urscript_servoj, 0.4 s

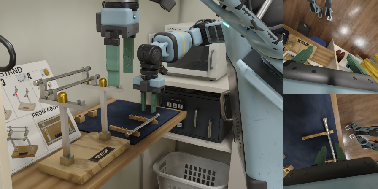R joints 82 71 -89 123 76 -80 -17, 346 -335 82, -1 0 -100, -94 34 1, 30. L joints 140 51 -106 127 -62 88 -108, 321 206 334, 0 0 -100, 0 100 0, 110. Torso joints 504. Base. Camera 181 787 462, 16 -95 -28, -98 -17 2
servoj([1.4365, 1.2442, -1.5564, 2.1496, 1.3291, -1.3916, -0.3022]) # right
rq_move(186) # right
servoj([2.4418, 0.8826, -1.8438, 2.2123, -1.0747, 1.5391, -1.8783]) # left
rq_move(0) # left
set_torso([0.504])
set_base([0.000, 0.000, 0.0000])

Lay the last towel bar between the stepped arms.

servoj([1.4008, 1.1227, -1.6299, 2.0808, 1.2447, -1.3211, -0.2218]) # right
servoj([2.4454, 0.8835, -1.8414, 2.2141, -1.0727, 1.5405, -1.8766]) # left
set_base([0.000, 0.000, -0.0003])
